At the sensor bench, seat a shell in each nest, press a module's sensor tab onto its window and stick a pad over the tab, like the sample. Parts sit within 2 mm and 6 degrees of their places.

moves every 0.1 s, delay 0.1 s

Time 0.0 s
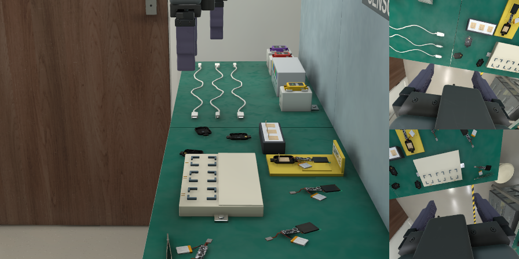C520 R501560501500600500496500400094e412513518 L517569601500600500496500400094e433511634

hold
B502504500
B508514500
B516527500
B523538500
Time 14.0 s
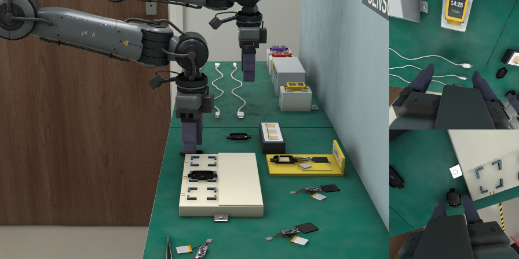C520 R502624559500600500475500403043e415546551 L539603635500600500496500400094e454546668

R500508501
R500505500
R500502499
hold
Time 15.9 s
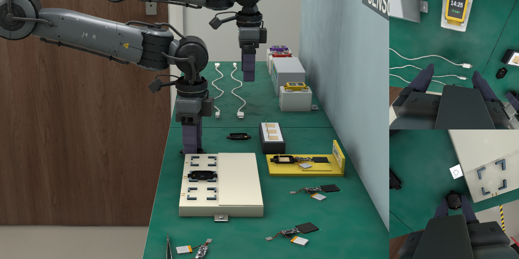C520 R502624559500600500475500403034e415546551 L539603635500600500496500400094e454546668

R505475480500494500500
R509482465500490501500
R512493456500488501500
R511502461500489500500
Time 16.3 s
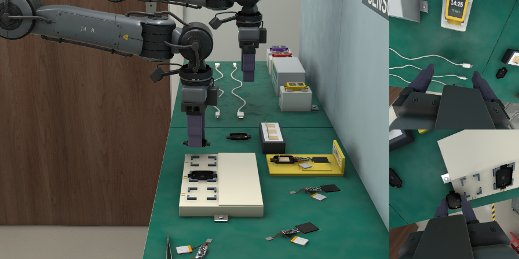C520 R506616545499600501489500401034e417546553 L539604635500600500496500400094e454546668

R507507472499492500500
R503507485499496500500
R501504495
hold
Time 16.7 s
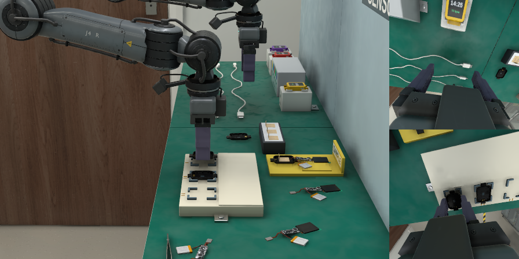C520 R508619537499600500496500400034e420547552 L539603635500600500496500400094e454546668

R500501500
hold
hold
R501501501
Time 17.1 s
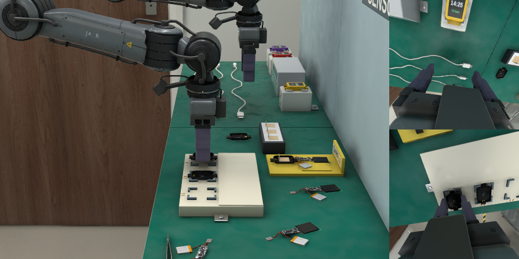C520 R508619537499600500496500400034e420547552 L539603635500600500496500400094e454546668

R501503501
R500505500
R500504500500500500510
R500502500500500500509
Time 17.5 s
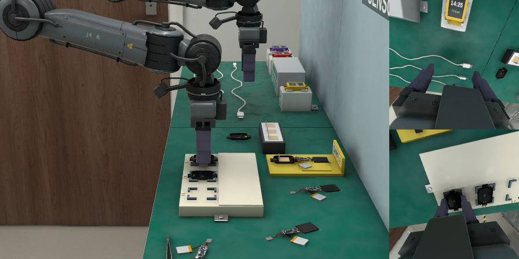C520 R508621537499600500496500400034e421547552 L539603635500600500496500400094e454546668

R500501500
hold
hold
hold
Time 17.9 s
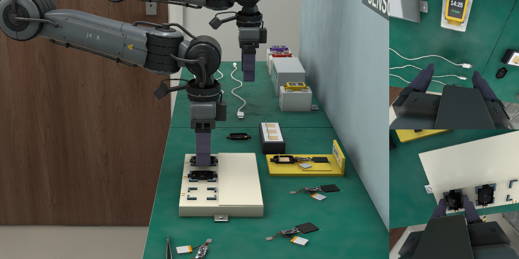C520 R508621537499600500496500400043e421547552 L539603635500600500496500400094e454546668

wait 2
R500495500
R501491503
R507492516500499500500
R514495532
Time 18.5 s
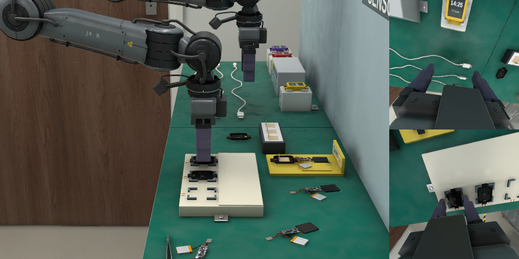C520 R509618540499600500497500400043e421547552 L539604635500600500496500400094e454546668

R520498543500499500500
R523499549500499500500
R523499551500498500500
R523500552
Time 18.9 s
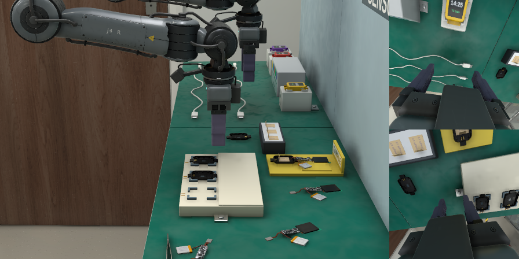C520 R519618561499600499499499400043e430548550 L539603635500600500496500400094e454546668

R523503552501499500500
R522505549501499500500
R517510537
R511513525500499499500
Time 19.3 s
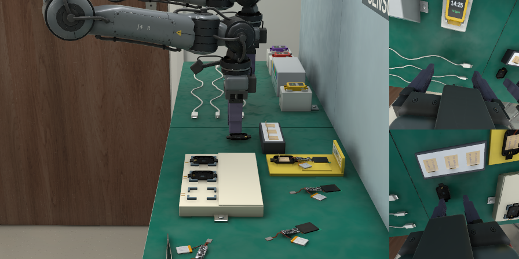C520 R529621582499600500500500400043e444547555 L539603635500600500496500400094e454546668

R504511512
R501505503
R500502500
hold
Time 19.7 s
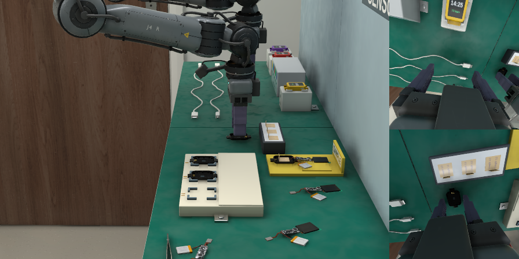C520 R530623584500600499501499400043e446547556 L539603635500600500496500400094e454546668

hold
hold
R500504500
R500508500
R500508500
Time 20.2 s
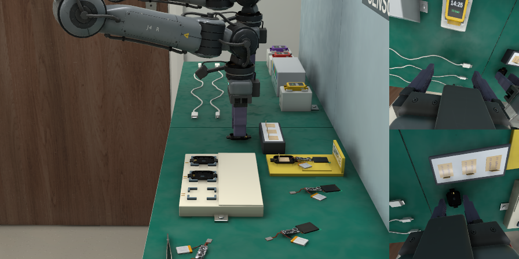C520 R530625584500600500501500400043e447547557 L539603635500600500496500400094e454546668

R500505500
R500502500
hold
R500500500500500500484
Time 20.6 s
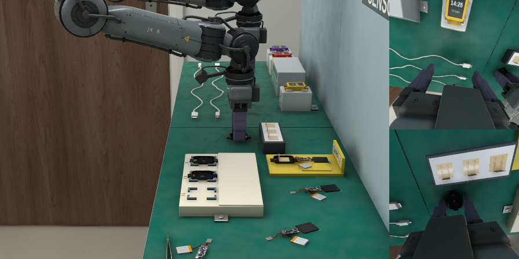C520 R530627584500600500501500400043e447546557 L539603635500600500496500400094e454546668

hold
hold
hold
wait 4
R500494500500500500490
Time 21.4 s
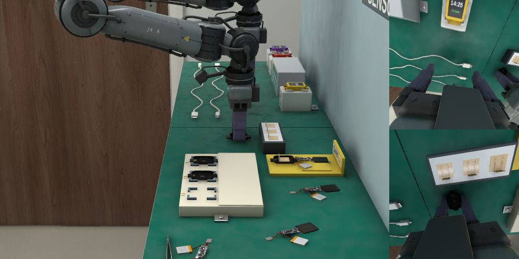C520 R530627584500600500501500400034e447546557 L539603635500600500496500400094e454546668

R500487498500502500500
R498480491500511500500
R495476482500521500500
R492480472500531501500
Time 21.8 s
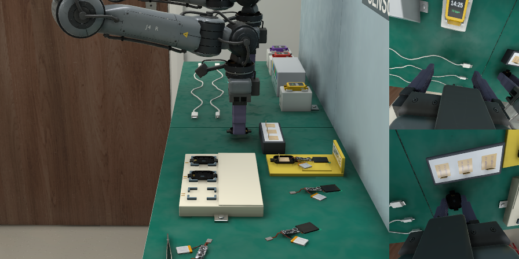C520 R529618580500600500484500401034e443547555 L539603635500600500496500400094e454546668

R490488465500538501500
R490494462500540500500
R490498462499540500500
R490500462499541500500
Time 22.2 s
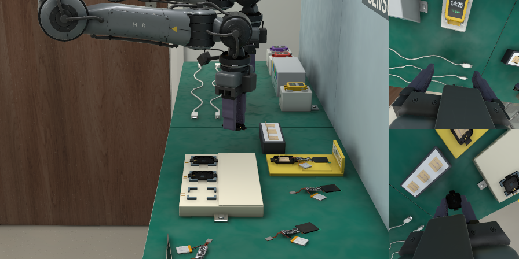C520 R524615564500600500431500428034e436548554 L539604635500600500496500400094e454546668

R491500462500541500500
R490500462500540500500
R490500462499540500500
R490500462499540500500
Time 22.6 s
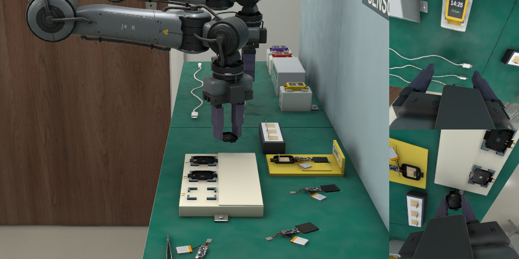C520 R519615547500600500401500483034e433548554 L539603635500600500496500400094e454546668

R491500462500540500500
R491500463500540500500
R491500462499541501500
R490500462499540501500
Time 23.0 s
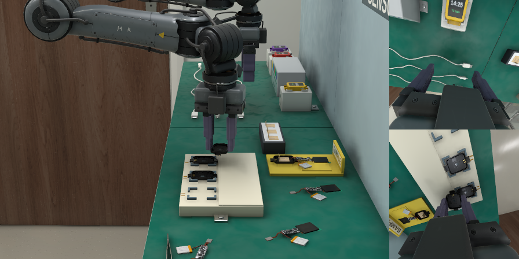C520 R515615533500600501407500537034e434548555 L539603635500600500496500400094e454546668

R490500461499540500500
R490500462500540500500
R490501463500540500500
R491502462499540500500
